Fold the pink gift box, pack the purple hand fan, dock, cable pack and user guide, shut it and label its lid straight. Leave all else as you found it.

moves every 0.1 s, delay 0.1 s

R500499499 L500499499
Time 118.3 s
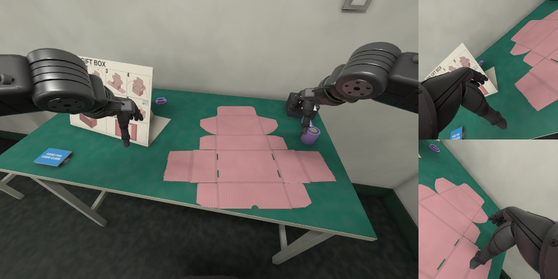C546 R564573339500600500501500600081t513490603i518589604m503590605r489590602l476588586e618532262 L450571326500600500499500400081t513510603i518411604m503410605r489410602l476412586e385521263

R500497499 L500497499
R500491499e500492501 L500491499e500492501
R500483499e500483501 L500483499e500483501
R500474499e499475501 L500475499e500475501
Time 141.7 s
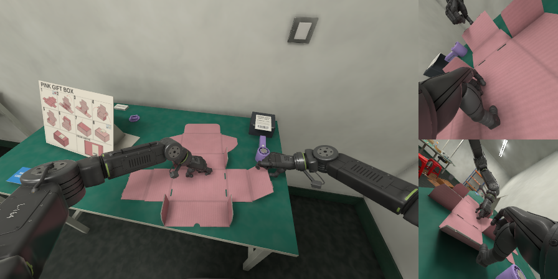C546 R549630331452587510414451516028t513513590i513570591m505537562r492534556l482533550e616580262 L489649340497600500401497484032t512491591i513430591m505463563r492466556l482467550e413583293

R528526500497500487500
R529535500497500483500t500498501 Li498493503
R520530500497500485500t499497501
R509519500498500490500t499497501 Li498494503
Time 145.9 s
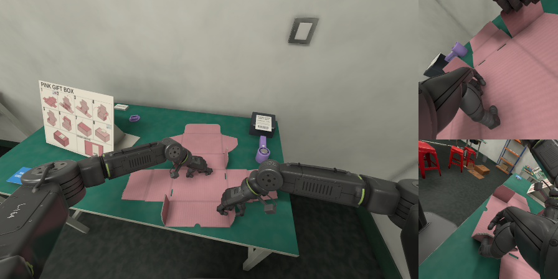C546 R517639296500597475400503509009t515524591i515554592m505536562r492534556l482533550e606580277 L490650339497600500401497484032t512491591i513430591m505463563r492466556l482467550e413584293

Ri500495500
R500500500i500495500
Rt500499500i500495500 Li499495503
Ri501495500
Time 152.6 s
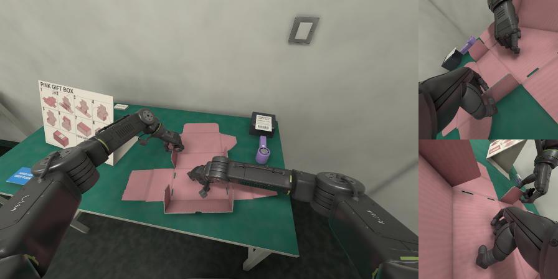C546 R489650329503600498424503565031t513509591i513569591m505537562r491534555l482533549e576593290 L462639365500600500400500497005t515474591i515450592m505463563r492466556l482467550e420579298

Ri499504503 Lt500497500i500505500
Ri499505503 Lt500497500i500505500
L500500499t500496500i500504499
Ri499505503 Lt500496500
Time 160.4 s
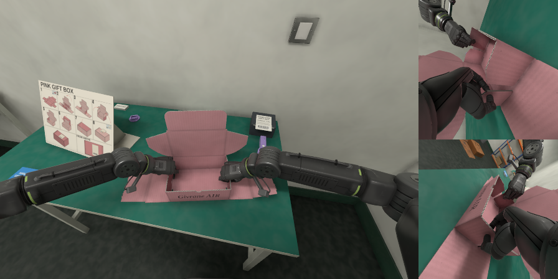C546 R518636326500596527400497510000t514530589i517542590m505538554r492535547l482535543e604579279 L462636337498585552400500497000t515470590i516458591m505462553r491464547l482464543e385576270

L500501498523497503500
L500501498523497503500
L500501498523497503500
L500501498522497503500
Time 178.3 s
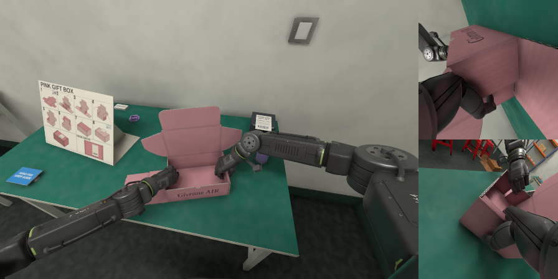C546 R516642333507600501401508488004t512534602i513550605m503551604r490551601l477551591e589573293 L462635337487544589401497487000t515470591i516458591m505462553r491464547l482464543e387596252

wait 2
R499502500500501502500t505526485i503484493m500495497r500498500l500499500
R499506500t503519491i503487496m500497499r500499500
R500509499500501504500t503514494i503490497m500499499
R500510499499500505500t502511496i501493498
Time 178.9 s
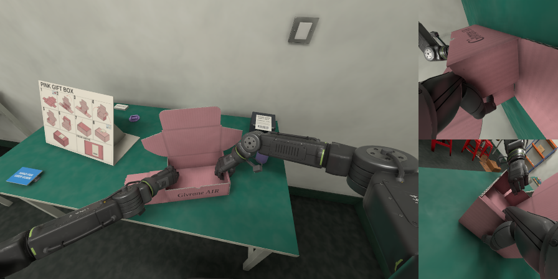C546 R516643334506600501401506488004t513534603i517550605m503551604r489551602l477550592e589574293 L462635337487544589401497487000t515470591i516458591m505462553r491464547l482464543e387596252

R500510499499500505500t501509497i501495498m500501500r500499500
R500512499t501508498i500496499r500501500
R501512499499500502500t501508497i500496498r501500500
R501510498t501508497
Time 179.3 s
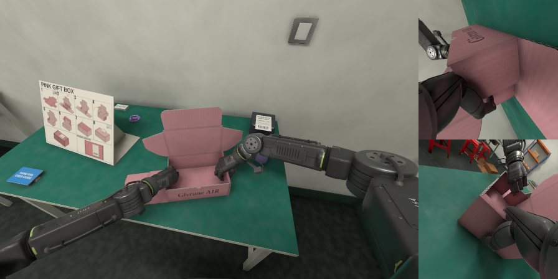C546 R516644335501600502401501488007t513531604i518549605m503552604r489551602l476550591e590576293 L462635337487544589401497487000t515470591i516458591m505462553r491464547l482464543e387597253

R501506498498500498500t500508497i499497499
R501502498499501496500t500507497
R500501498499501496500t500507498r499500500
Rt501506498i500496499
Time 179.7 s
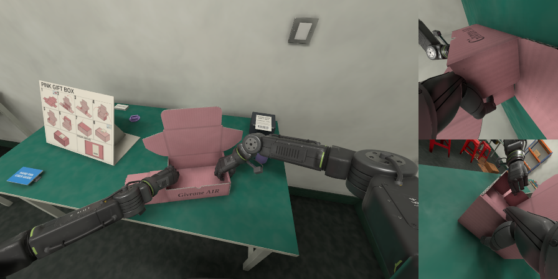C546 R516644334504600502401504488007t513531603i517550605m503552604r490551601l476550591e590575293 L462635337487544589401497487000t515470591i516458591m505462553r491464547l482464543e387596252

Rt501505499
hold
hold
L502502500t500495497i501505497
L504500500502501500500t500500499i500501500
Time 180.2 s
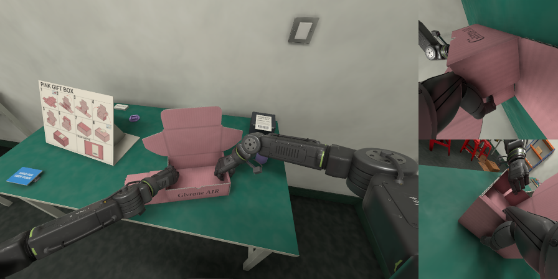C546 R516643334505600502401505489007t513531604i517550605m503552604r489551602l476550591e590575293 L462635337487544589401497487000t515470591i516458591m505462553r491464547l482464543e387597252

L506498500499501499500t500501500i500499500
L506496500496502499500t500502500i500498500
L506492501490503499500t500502500i499497500
L505488501484503498500t500503500i499497500
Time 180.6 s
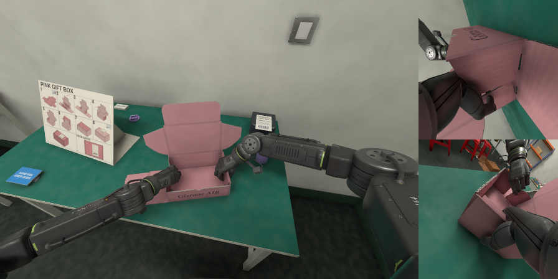C546 R516643334505600502401505489007t513531604i517549605m503552604r489551602l476550591e590575292 L464634337489549586401497489000t514472591i516456591m505462553r491464547l482464543e387594255

L503484501480504498500t500508500i499489500m500501504r500501503l500501503
L501481500478504497500t499512500i498485500m500501503
L499477500477504497500t499515500i498481500m500502506r500502506l500501503
L496474500476503496500t499515503i498483500m500500506r500500503l501501504
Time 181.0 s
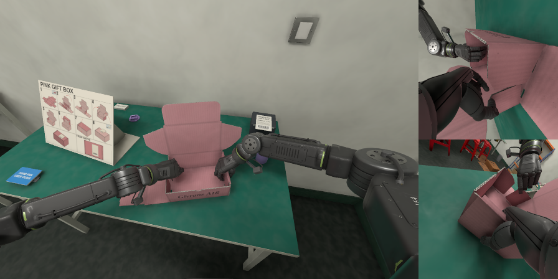C546 R516643333505600502401505489007t513531604i517549605m503552604r489551602l476550591e590575292 L465629337494570572400498494018t514483591i514441592m505464556r491465550l481466545e384581265

L490477499472499493500t499509501r500500503
L484482498468496490500t499503500m500499504r500500502l500500502
L479486496464493487500t499500498l500500501
L477487496463492486500r500500502l500500501
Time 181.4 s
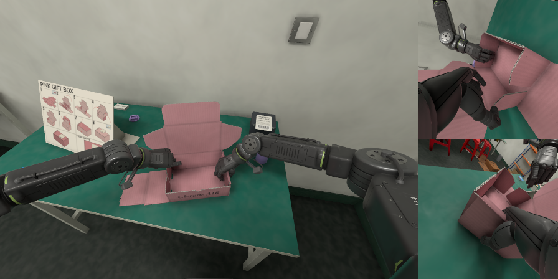C546 R516643333505600502401505489007t513531604i517549605m503552604r489551602l476550591e590575292 L460623335500591542401505490032t513491592i513430592m505463562r491466554l482466548e382571268

L473488495464492485500t500500499r500500501
L467491493466492485500r500500501
L457495490476493485500r500501501
L448502488488494487500l500501501
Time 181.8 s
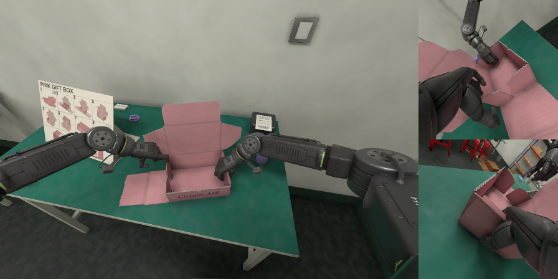C546 R516643333505600502401505489007t513531604i517549605m503552604r489551602l476550591e590575292 L449620332515599503404516477032t513491591i513430592m505463562r492466555l482466549e380569266

L445511487499496491500
Rt500506498 L446520487506497494500
L451531489507498497500
L456539492l501500500
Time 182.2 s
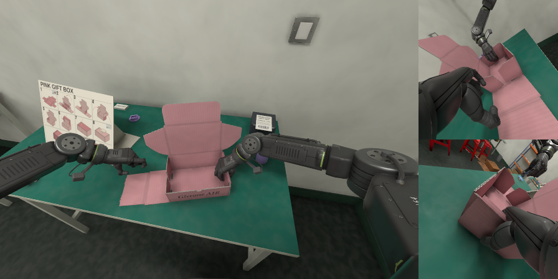C546 R516643333505600502401505489007t513531604i517549605m503552604r489551602l476550591e590575292 L431626328525597507407525473032t513491591i513430592m505463562r492466556l482467550e376568255

L463545495502500500500
L470546496
L481533497
Rt501506498
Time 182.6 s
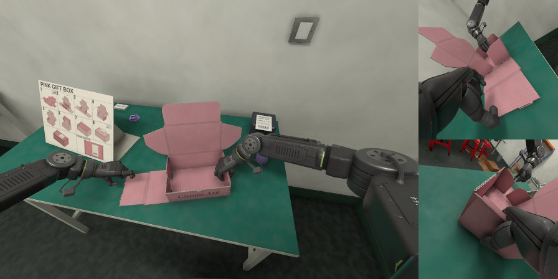C546 R516643333505600502401505489007t513531604i517549605m503552604r489551602l476550591e590575292 L419641327526596508407527474032t513491591i513430592m505463562r492466556l482467550e377574254

L498504499
hold
hold
L500508499
L500515500e504506506
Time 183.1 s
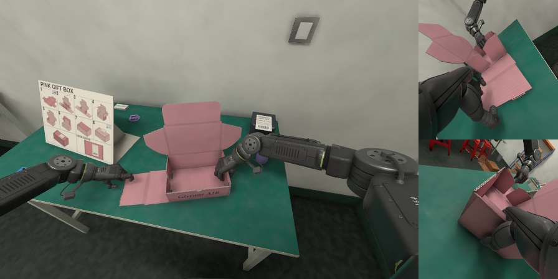C546 R516643333505600502401505489007t513531604i517549605m503552604r489551602l476550591e590575292 L418643327525597508407526474032t513491591i513430592m505463562r492466556l482467550e377574254

L500518500e505508507
L501515500e505508506
L505509500e504506504
L510504500e503504503
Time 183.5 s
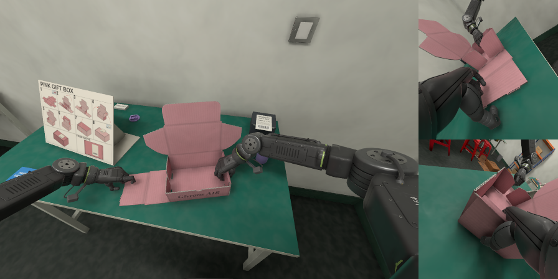C546 R516643333505600502401505489007t513531604i517549605m503552604r489551602l476550591e590575292 L418648327525596508407526473032t513491591i513430592m505463562r492466556l482467550e378577256

Ri500495498 L513503500e502503504
L514502500501500498500
L510498500502500493500
Ri500496499 L506494499504500487500
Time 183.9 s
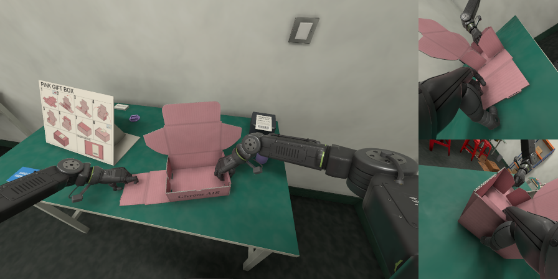C546 R516643334505600502401505489007t513531604i518549604m503552604r489551602l476550591e590575293 L422648328525596509407526473032t512491591i513430592m505463562r492466556l482467550e378577256

L502490499503500488500t502500500
L502487499502500492500
L503482499503500490500
L504479499505501486500t501498500
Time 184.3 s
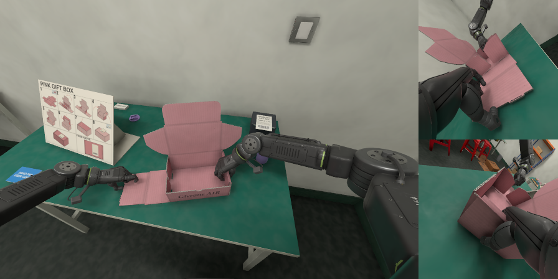C546 R517643333505600502401505489007t513530604i518549605m503552604r489551602l477550591e591574292 L423645328536593512411538474033t513492591i513430592m505463562r492466556l482467550e378577255

L507476499504500487500e500506492
L510475499t501497500e499503492
L515474500
L519474501t501496499
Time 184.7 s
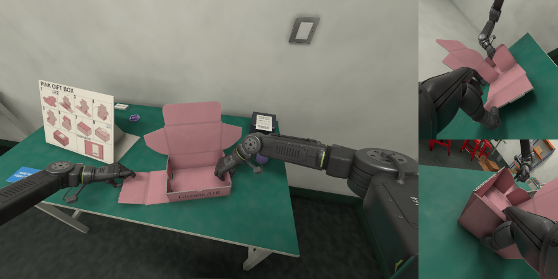C546 R517644333505600502401505489007t513530604i518548605m503552604r489551602l477550591e591575292 L425637328547587515416549476033t513493592i513430592m505463562r492466556l482467550e378578252

L521477501
R501501499 L514484500500500500500t499500500
L494500498498500505500t499502500
L475516497497500510500
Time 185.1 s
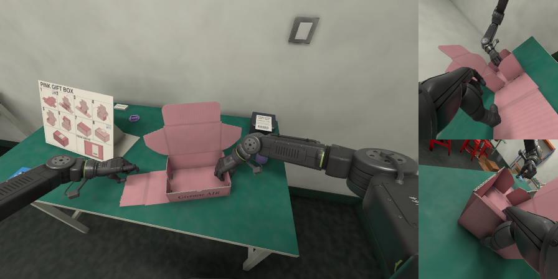C546 R516644333505600502401505489007t513530604i518549605m503552604r489551602l477550591e590575292 L430630328547587515416549476030t513489591i513430592m505463562r492466556l482467550e376576251

L469530497495500515500
L475534497495500517500
L487525498497500513500
L495512499
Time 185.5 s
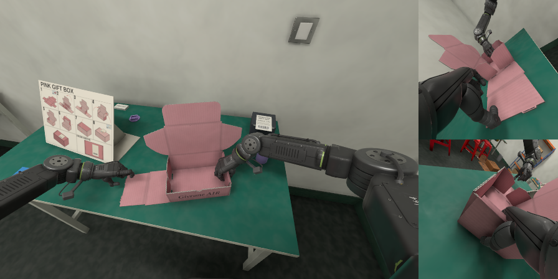C546 R517644333505600502401505489007t513530604i518549605m503552604r489551602l477550591e590575292 L420640327532594510409533474032t513491591i513430592m505463562r492466556l482467550e377577252

hold
L500500499500500501500
hold
L501501499
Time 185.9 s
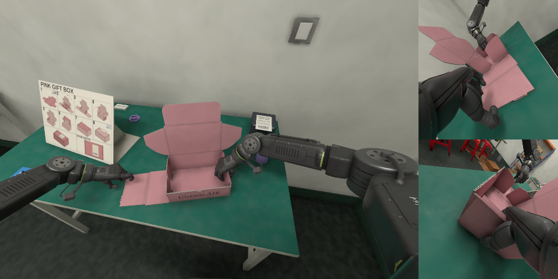C546 R517644333505600502401505489007t513530604i518549605m503552604r489551602l477550591e590575292 L419642327528595510408530474032t513491591i513430592m505463562r492466556l482467550e377577253

L500508499499500502500
L499516498499500503500
L499519498499500503500
L501517498
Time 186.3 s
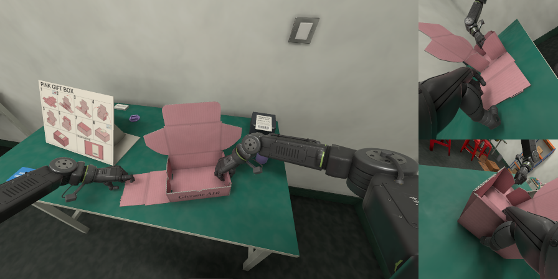C546 R517644333505600502401505489007t513530604i518549605m503552604r489551602l477550591e590575292 L418647327526596509407527474032t513491591i513430592m505463562r492466556l482467550e378579253

L506510499
L510504500
L514504501
L514503501500500499500
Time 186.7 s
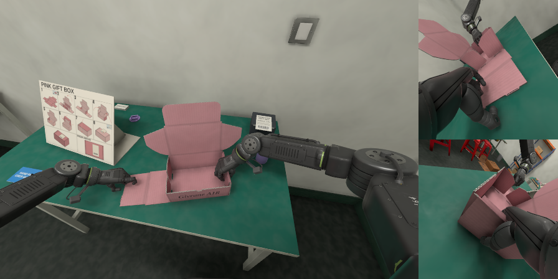C546 R517644334505600502401505489007t513530604i518549605m503552604r489551602l477550591e590575293 L420649327524597509407526473032t512491591i513430592m505463562r492466556l482467550e379580255

L510499500502500493500e502504502
L506494499503500487500
L503490499503500488500
L503487499503500491500
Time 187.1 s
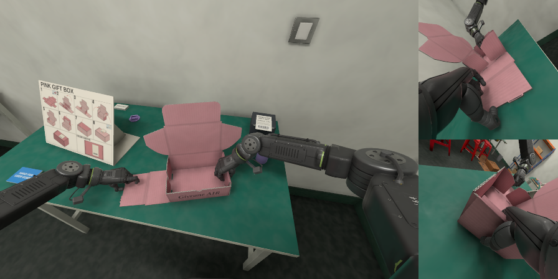C546 R517644334505600502401505489007t513530604i518548605m503552604r489551602l477550591e590575292 L423647327534594511410535474033t512492591i513430592m505463562r492466556l482467550e379581254

L503482499503500490500t501498500
Rt501507498 L504479499504500486500
L506476499504500487500
L510475499
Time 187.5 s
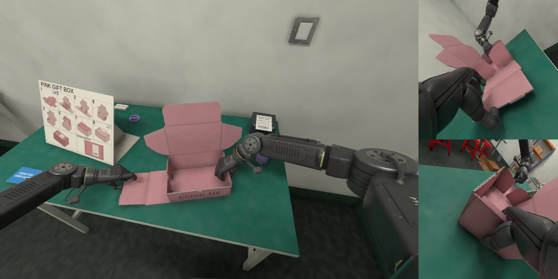C546 R517644334505600502401505489008t513530604i518548605m503552604r489551602l477550591e590575292 L424640327545588515416548475033t513493592i513430592m505463562r492466556l482467550e379580252

L515473500t501497499
L519474501t501497499
L519477501t500498499
L514483501500500500500t499500500
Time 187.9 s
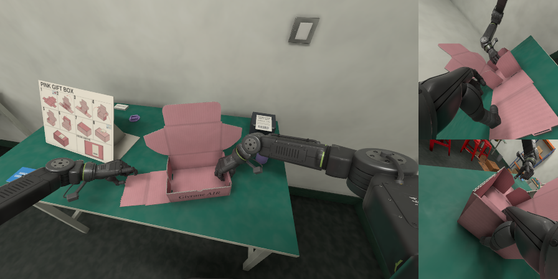C546 R516644333505600502401505489007t513530604i518548605m503552604r489551602l477550591e590575292 L429632327547587515417550476030t514490591i513430592m505463562r492466556l482467550e377577251

L494500499499500505500t499501500
L475517497497500511500
L469530496495500515500
L475534497495500517500
